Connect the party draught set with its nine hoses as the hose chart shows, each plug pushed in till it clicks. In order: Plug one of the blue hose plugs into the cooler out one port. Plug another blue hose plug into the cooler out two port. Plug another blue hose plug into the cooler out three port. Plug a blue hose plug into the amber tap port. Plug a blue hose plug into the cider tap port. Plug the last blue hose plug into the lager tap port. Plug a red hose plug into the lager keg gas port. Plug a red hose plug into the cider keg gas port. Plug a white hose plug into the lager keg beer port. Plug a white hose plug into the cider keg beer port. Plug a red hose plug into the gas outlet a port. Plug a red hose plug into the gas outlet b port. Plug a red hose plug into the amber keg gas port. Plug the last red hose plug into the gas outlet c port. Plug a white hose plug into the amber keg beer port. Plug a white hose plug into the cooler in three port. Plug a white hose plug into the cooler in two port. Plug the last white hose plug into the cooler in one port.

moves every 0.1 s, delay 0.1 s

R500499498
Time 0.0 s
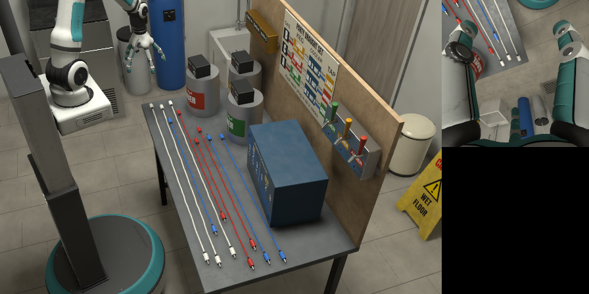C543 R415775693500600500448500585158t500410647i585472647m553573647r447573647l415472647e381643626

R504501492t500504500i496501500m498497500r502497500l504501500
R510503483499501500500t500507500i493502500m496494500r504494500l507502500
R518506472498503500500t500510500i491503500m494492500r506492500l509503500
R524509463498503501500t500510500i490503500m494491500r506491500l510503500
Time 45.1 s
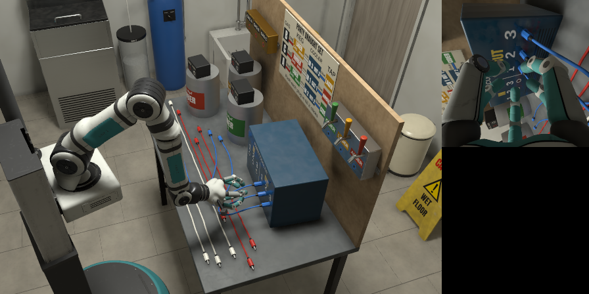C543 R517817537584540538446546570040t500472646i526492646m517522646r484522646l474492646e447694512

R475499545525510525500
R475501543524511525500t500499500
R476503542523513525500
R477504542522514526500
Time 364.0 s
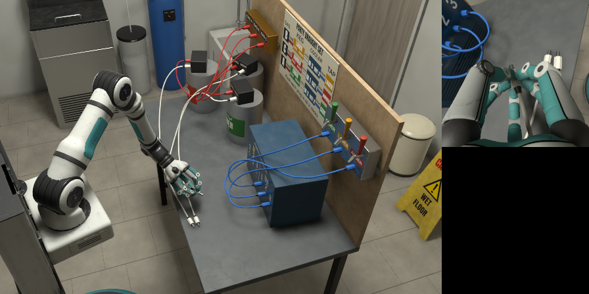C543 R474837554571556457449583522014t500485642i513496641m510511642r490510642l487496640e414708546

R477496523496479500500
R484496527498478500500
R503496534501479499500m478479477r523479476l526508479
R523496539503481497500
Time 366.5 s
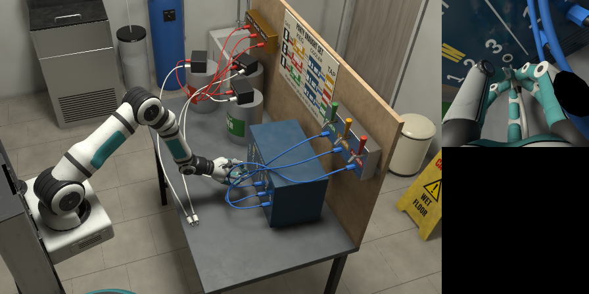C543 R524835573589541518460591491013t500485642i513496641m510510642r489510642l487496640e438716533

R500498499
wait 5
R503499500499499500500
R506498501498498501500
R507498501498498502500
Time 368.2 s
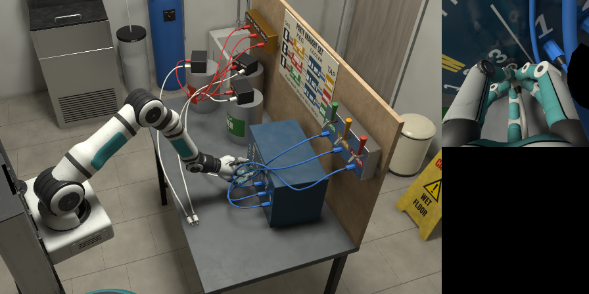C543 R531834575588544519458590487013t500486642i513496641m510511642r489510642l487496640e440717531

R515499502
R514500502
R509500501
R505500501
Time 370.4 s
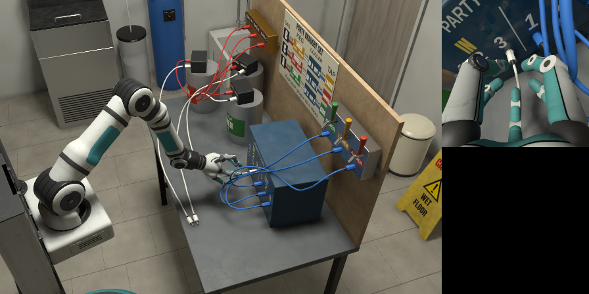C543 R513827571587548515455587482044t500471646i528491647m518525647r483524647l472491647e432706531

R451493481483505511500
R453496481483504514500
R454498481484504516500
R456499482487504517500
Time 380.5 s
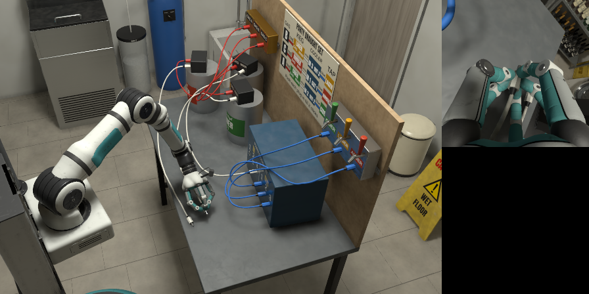C543 R484848540537560429407525473012t500486641i516494643m508511640r493512641l487494641e430722544

R482475511496480499500i471510476
R477484516495478499500t500517488i471510475m485479480r514477480l526511479
R476493519495478500500i470511474m484479480r515477479l526512478
R477497520495478500500t500518488i470511473m484478479l527512478
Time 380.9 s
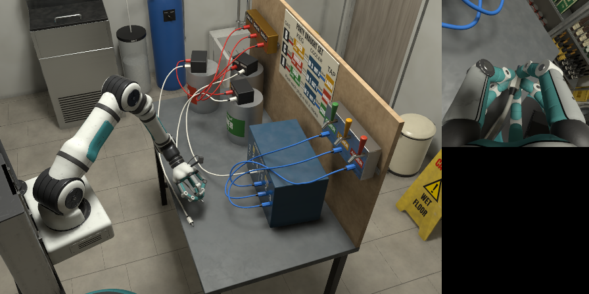C543 R477838546556556438418524448012t500486641i516494643m508511640r493512641l487494641e419712545

R479497521495478500500
R480497522496478500500
R481497524497478500500
R487497529498478500500
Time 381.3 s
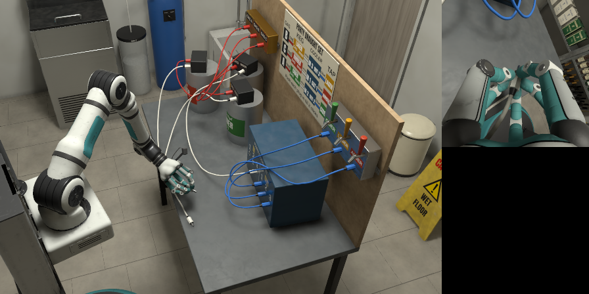C543 R469837556574552456441519422012t500486641i516494643m508511640r493512641l487494641e409709549

R497497535500478500500
R516496538502479499500
R534497539504480498500
R547498535505482497500t500517488i469511472
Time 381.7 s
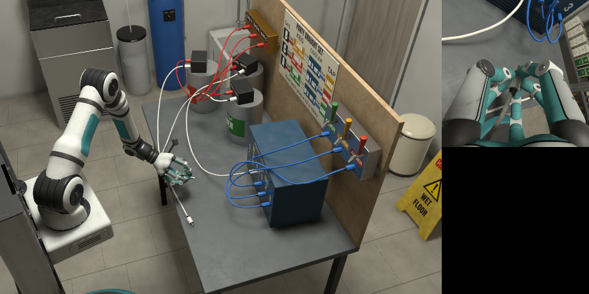C543 R468835572584551482469518407012t500486641i516494643m508511640r493512641l487494641e404708550

R552498530504484497500
R555498526504486496500
R556498524504487495500
R556498520504489495500
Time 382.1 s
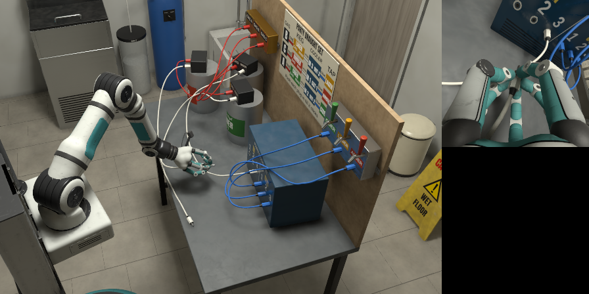C543 R490835588588547506493524403012t500486641i516494643m508511640r493512641l487494641e416712547

R555498514504491496500
R548498502502495497500
R539499489
R527498481
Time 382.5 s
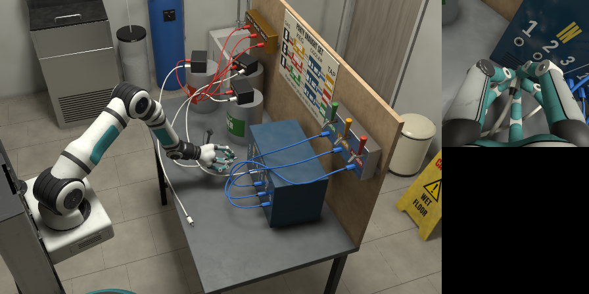C543 R513835594589541518507527404012t500486641i516494643m508511640r493512641l487494641e428719543

R516498478i469512471r514477480l526511478
R507499485
R502499494501499500500t500519487i469510474m483477479r517475477l529512476
hold
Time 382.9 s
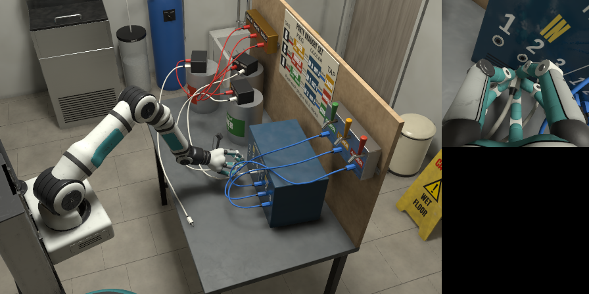C543 R521835587589541519508528404012t500486641i516494643m508511640r493512641l487494641e433719539

hold
hold
hold
Rt500520486i468511473m482477477r516474476l529512475
hold
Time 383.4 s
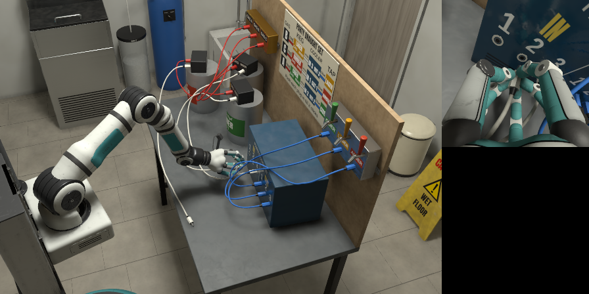C543 R521835587589541520508528404012t500486641i516494643m508511641r494512641l488494641e434719539

R500498498
hold
hold
R500499499
R504499500501501501500
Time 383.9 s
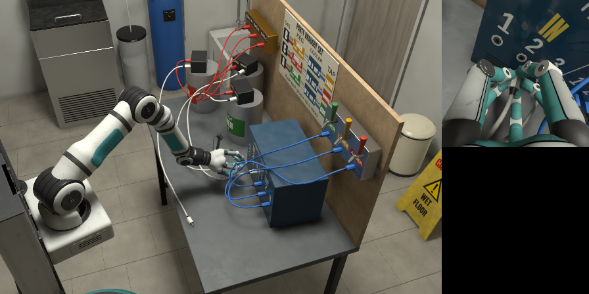C543 R521834587589541520508528404012t500486641i516494643m508511641r493512641l488494641e434719539

R512500502501501502500
R514500502501501502500
R510500501
R507499501501500500500
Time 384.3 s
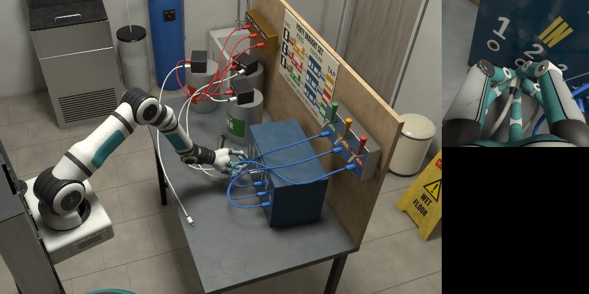C543 R526835588589542519506530405012t500486641i516494643m508511641r493512641l488494641e435720538

R506498500
R508498500
R511499501
R513500501
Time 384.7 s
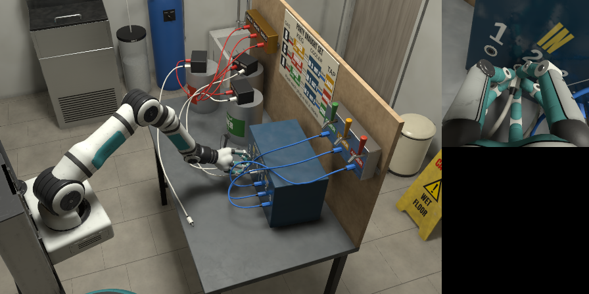C543 R529835589589542519506530405012t500486641i516494643m508511641r493512641l488494641e436721538

R515500502
R514500502
hold
R508500501
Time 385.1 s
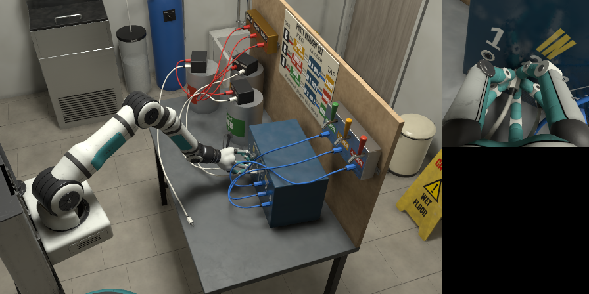C543 R531835589589542519506530405012t500486641i515495643m508511640r493512641l487494641e437723537

R504500500
R501499499
R499499498
R499499498
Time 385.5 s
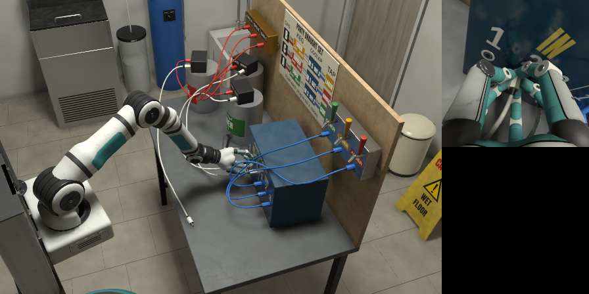C543 R531835589589542519506530405012t500486641i516494643m508511640r493512641l487494641e437723537

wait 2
R500499498t500517489i472510477m485479482r515477480l526511479
R501499498t500505497i486505490m493491494r506489493l512506492
R499499498t500491504i504499501m504506504r494505503l493499503
R497499498t500485505i512497503m509512506r490511505l485497505
R493499497t500484505i513497503m510514506r489513505l484497505
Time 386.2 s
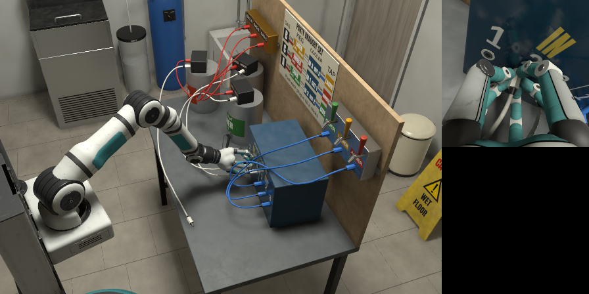C543 R531835589589542519506530405014t500484642i517494644m509512641r492513642l486493642e437722537

R489499497t500490503i513497504r492510504
R486497496t500498500i506498501m503504501r497504501l495499501
R482495495i501500500l499500500
R477488493i498500500m499499500r500499500l501500500
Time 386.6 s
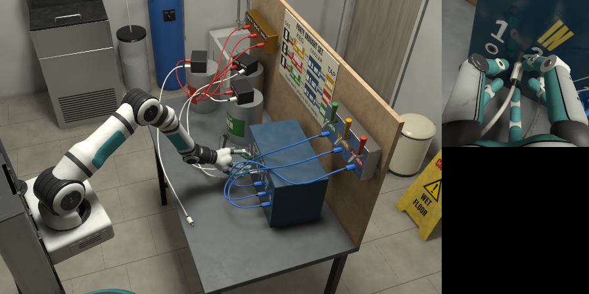C543 R526835588589542519506530405045t500470647i530491647m518524647r482524647l471491647e436720538

R471481491500501501500r500499500
R463478487503505504500i499500500l501500500
R455479482505510508500r501500500
R453483480507514512500
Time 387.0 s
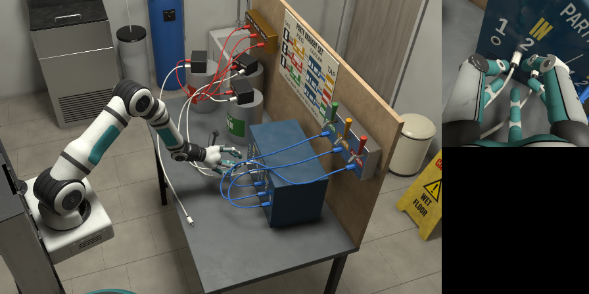C543 R514828585588544517503532405042t500471646i528491647m517523647r482523647l472491647e429710537

R455486479508516513500
R459489480509517513500
R461491481510517513500
R464492482510518512500
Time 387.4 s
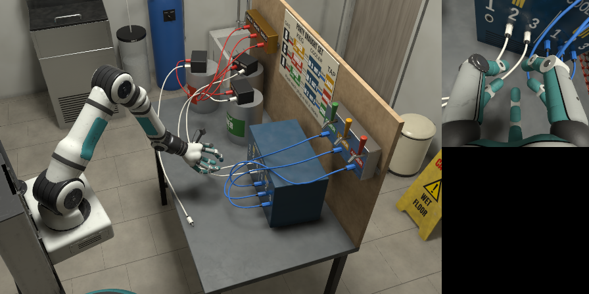C543 R494822576581558505476541412042t500471646i528491647m517523647r483524647l472491647e417695534

R466493482510518512500
R468494483511518511500
R469494483511518511500
R470494483511518511500
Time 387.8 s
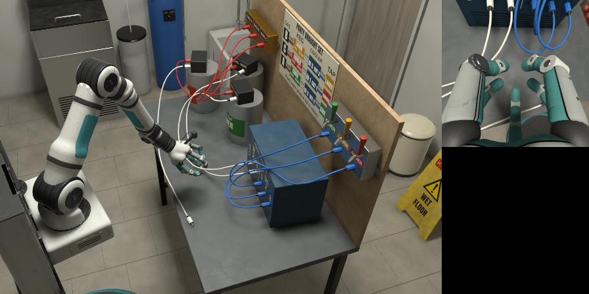C543 R478820568570571496447548430042t500471646i528491647m517523647r483524647l472491647e409686528

R471494484511518511500
R473496483510518510500
R475497482510519510500
R477498481510519510500
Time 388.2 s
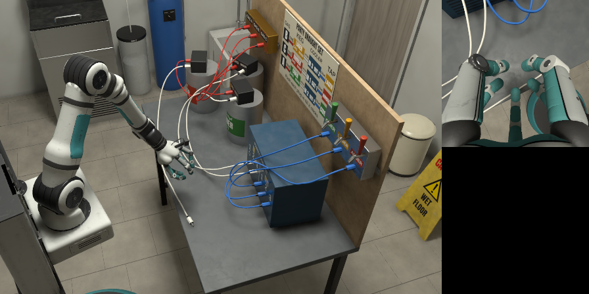C543 R465818561557582491425548455042t500471646i528491647m517523647r483524647l472491647e404679521

R479499479509519509500
R483502477508520509500
R489504477507521508500
R498506478506521507500
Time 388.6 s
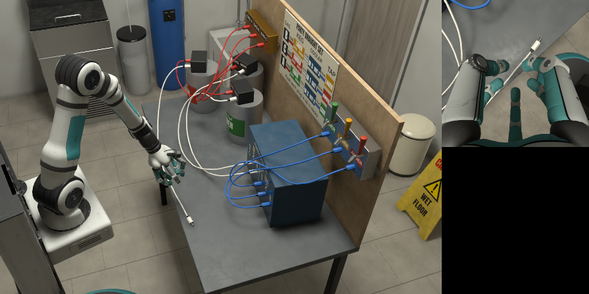C543 R455818552542590489410541486042t500471646i528491647m517523647r483524647l472491647e402675514

R504509480506521507500
R509510483506521506500
R513510485506521504500
R515511486507521504500
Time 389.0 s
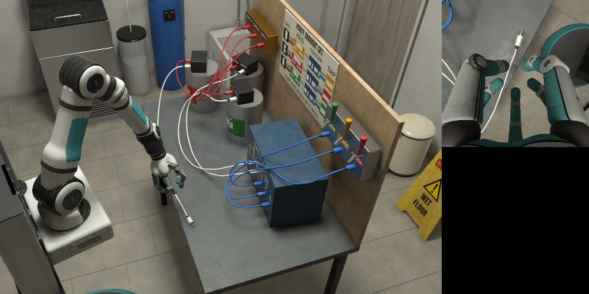C543 R456822544529595486407531519042t500471646i528491647m517523647r483524647l472491647e406675512

R516511486507522504500
R516512487506522503500
R515514487505521503500
R515517488506521504500
